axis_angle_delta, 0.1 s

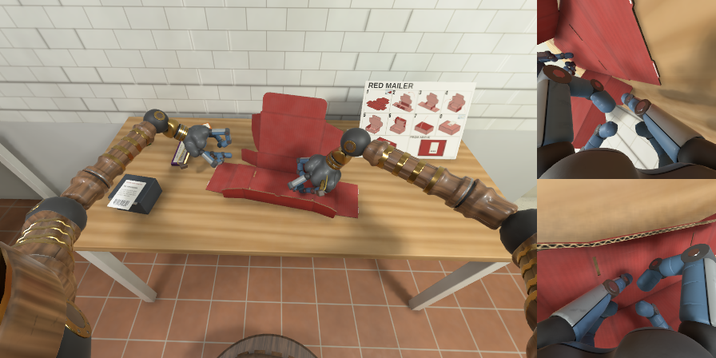R 686 -15 20, 3 44 -90, 81 52 28, 12, tips 0 3 178, 34 0 132, 0 34 132, -34 0 132. L 792 296 50, 19 -77 -61, -23 57 -79, 15, tips 0 0 179, 34 0 132, 0 -34 132, -35 0 132. Base. Camera 114 15 729, 64 11 -76, 17 -99 0

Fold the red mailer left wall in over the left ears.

right position: 0.1 0.0 -0.7; rotation: -0.82 -0.57 0.09 0.1; gripper: 1.6; thumb: 0.0 -0.4 0.2; index: 0.0 0.0 0.0; middle: 0.0 -0.1 0.0; ring: 0.0 0.0 0.0
left position: 3.0 -0.1 -0.1; rotation: -0.30 -0.66 -0.68 9.4; gripper: 1.5; thumb: 0.0 0.0 0.0; index: 0.0 0.0 0.0; ring: 0.0 0.0 0.0
base: 0.0 0.0 0.0
